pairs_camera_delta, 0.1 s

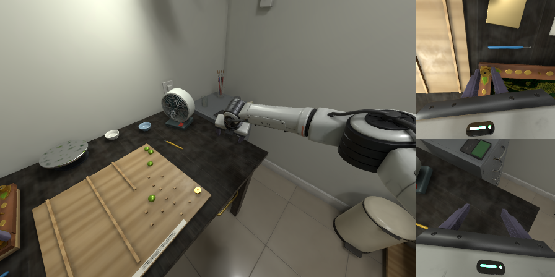R 105 -8 687, 7 31 95, 93 33 -17, 96. L -591 289 380, 0 76 65, -54 55 -64, 32. Base. Camera 529, 0 -76 -65

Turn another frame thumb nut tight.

R: position x=+0 y=+0 z=+0 | L: position x=+0 y=-1 z=+1 rotation rx=+0.0 ry=-19.3 rz=-16.6 | base forward=+0 left=+0 turn_left=+0.0
